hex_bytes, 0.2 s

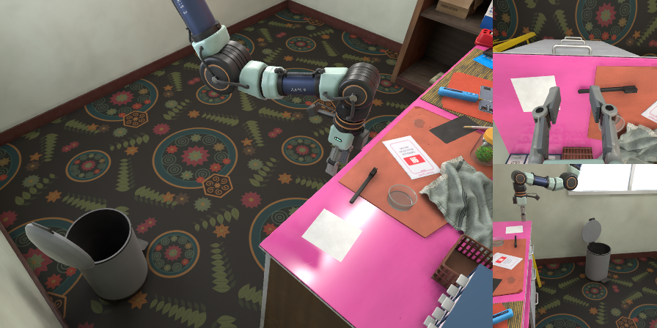R 226 663 614, 0 100 1, 65 -1 76, 41. Base. Camera 1546, 0 73 68, 100 0 0

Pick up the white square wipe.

6BC62C8CE8018037F392A800800800
